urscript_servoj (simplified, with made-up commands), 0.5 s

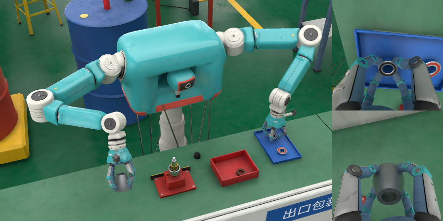R joints 59 79 -53 121 -120 76 28, 506 -351 217, 58 -9 -81, -72 -53 -45, 52, tips 0 -30 122, 32 0 122, 0 34 123, -32 0 123. L joints 65 86 -97 128 -109 57 107, 307 370 23, 0 0 -100, 70 72 0, 30, tips 0 22 122, 21 0 122, 0 -21 123, -22 0 122. Torso joints 500. Base. Camera 1435 -474 1304, -73 23 -64, 32 95 -4
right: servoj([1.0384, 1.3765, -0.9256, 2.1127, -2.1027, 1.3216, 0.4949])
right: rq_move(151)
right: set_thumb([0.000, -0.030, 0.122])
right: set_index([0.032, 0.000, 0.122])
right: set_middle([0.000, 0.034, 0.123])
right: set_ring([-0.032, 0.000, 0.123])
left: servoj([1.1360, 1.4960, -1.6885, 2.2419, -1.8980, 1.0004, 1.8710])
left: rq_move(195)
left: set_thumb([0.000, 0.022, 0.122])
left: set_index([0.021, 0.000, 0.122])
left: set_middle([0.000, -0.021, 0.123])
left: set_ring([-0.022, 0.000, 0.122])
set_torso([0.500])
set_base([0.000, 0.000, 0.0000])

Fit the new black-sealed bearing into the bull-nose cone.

right: servoj([1.0403, 1.3771, -0.9241, 2.1135, -2.1000, 1.3239, 0.4945])
right: rq_move(180)
right: set_thumb([0.000, 0.000, 0.107])
right: set_index([-0.013, 0.005, 0.092])
right: set_middle([0.000, -0.012, 0.092])
right: set_ring([0.013, 0.005, 0.093])
left: servoj([1.3245, 1.5150, -1.6402, 2.3443, -1.7255, 1.1402, 1.9218])
left: rq_move(225)
left: set_thumb([0.000, -0.009, 0.100])
left: set_index([-0.020, 0.000, 0.088])
left: set_middle([0.000, 0.022, 0.086])
left: set_ring([0.020, 0.000, 0.087])
set_base([0.000, 0.000, -0.0003])
